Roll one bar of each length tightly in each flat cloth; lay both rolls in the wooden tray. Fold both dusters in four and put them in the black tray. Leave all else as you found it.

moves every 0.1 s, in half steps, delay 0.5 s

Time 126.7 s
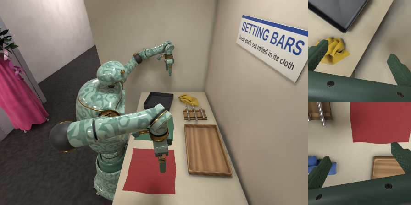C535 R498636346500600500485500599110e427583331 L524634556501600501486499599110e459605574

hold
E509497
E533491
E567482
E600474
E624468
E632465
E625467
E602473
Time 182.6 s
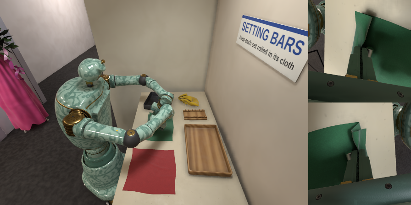C535 R480688436443582503418443507002e463641379 L484688471443582503582557493002e472634527

hold
R496498502498500498510 L498498502500500496510
R496496502499500494500 L498498502501500492500
R496496502499500492500 L496496502499500492500
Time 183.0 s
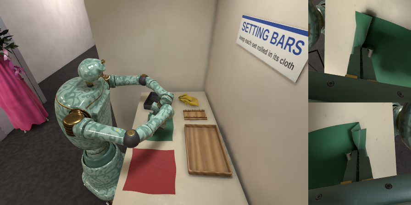C535 R480688436443582503418443507002e463641379 L484688471443582503582557493002e472634527

R496498502501500492506 L496498500499500492506
R496498502501500492500 L496498500499500492500
R496498502499500492506 L496498500501500492506
R496496500499500492500 L498498500501500492500
R496498500499498492500 L496498500499500492500
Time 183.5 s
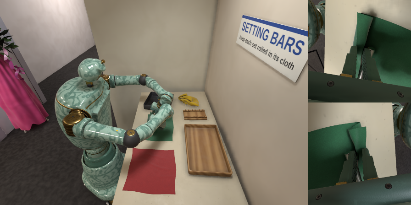C535 R480688436445583503417445507012e463640379 L484688472445583503583555493012e472634528

hold
R498498502500500498500 L498498502
hold
hold
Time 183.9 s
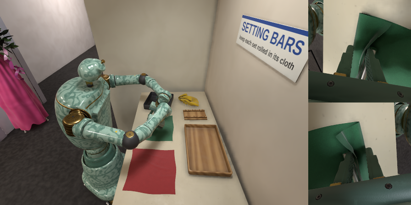C535 R479687436450587503414450508024e463640377 L483687471450587502586550493023e472634531

hold
R504500500499500490500 L502500500499500488500
R508502499498500478500 L508502499500500478500
R508502499498500474500 L510502499498500474500
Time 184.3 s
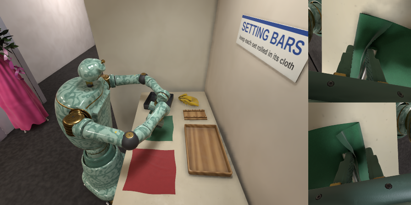C535 R479687436453588502412453507024e462640376 L483687472453588502588547493023e471634532

R508502499498500474500 L510502499499500472500
R508502499498500474500 L508504501499500472500
R508502499498500474500 L508502499498500474500
R512504499499500472500 L512502499498500474500
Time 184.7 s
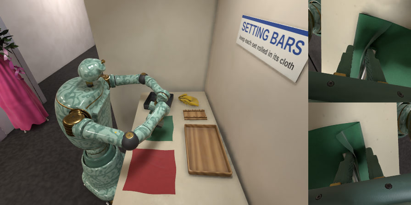C535 R480687436458591502410458507024e462641374 L483687472458591502590542493023e471634534

R516504499498500474500e495516491 L514502499498500474500
R516504499498500474500e495516493 L516504499498500474500
R516502497498500476497e495514493 L518504500498500476497
R516502497497500484500 L516502499499500486500
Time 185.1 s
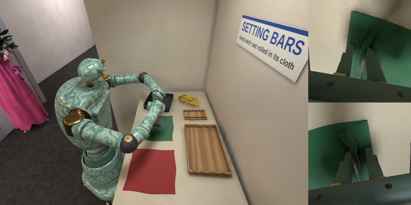C535 R482688436476597501403476508024e460642371 L486688471477597501597523492023e470633538

R518502498 L516502499
R518502500 L518500500
R518500498 L518500498
R516498497 L518498498
